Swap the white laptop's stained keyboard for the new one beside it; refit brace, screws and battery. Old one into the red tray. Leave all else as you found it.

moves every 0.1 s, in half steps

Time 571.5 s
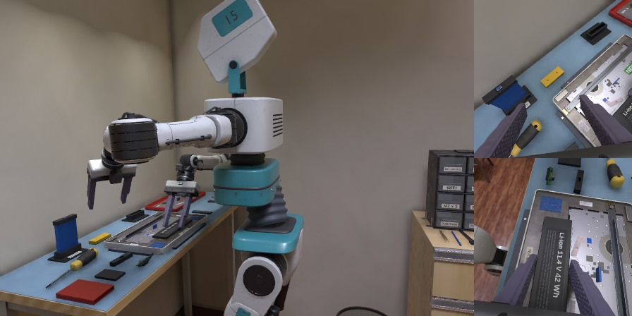C509 R439609549481582445406500533055e492562648 L394574514466582547581500559089e448516414

R500516500
R500516502
R500520502
R500522502
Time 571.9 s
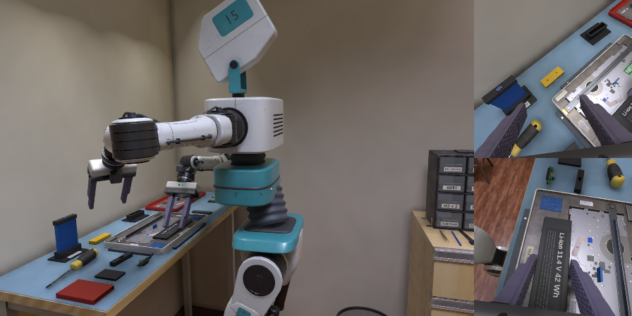C509 R439609549481581445406500533055e492562648 L394574514466582547581500559089e448516414

hold
hold
R500514502
R500508502
R500502502
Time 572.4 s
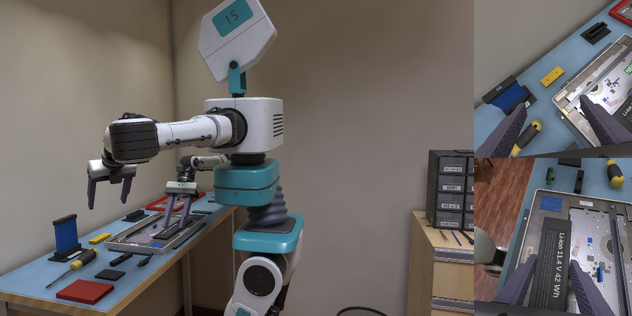C509 R439609549481581445406500533055e493562649 L394575514466582547581500559089e448516414

R500498502
R500496502
hold
hold
R500496500502500500513
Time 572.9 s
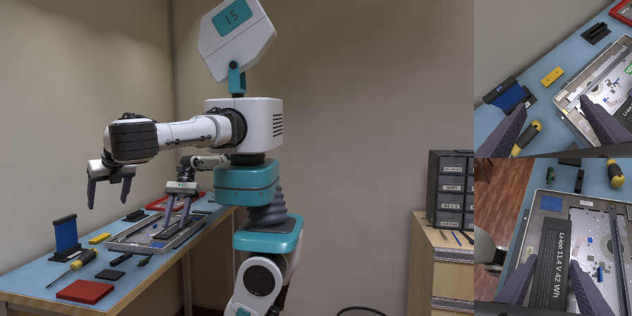C509 R439609549481581445406500533055e493562648 L394574514466582547581500559089e448516414

hold
hold
R500500502
R500494502
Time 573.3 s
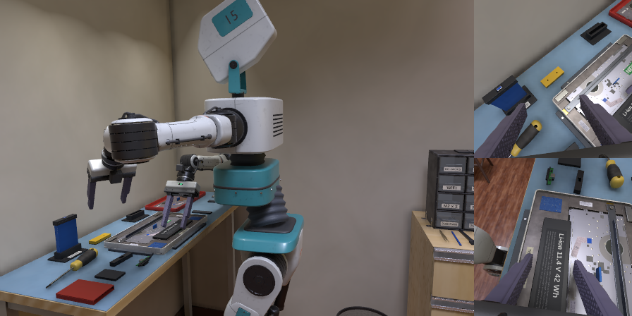C509 R439608549481582445406500533068e492562648 L394574514466582547581500559089e448516414

R500478502
R497462514502506500522
R490456537500516500500
R482458563500526498500
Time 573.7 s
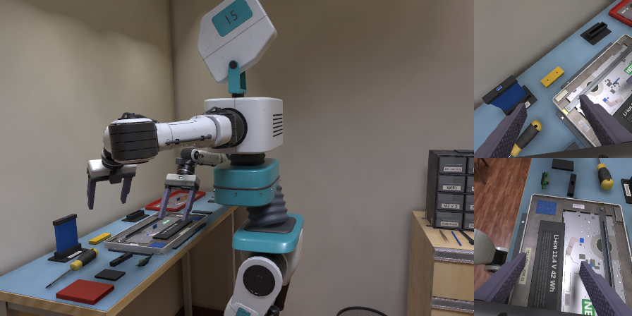C509 R438601553478582447408500538090e492559651 L394574514466582547581500559089e448516414

R473464586500536498500
R470470600500542500500
R470470604500542500500e553460545
R470470604500542500500e549458539
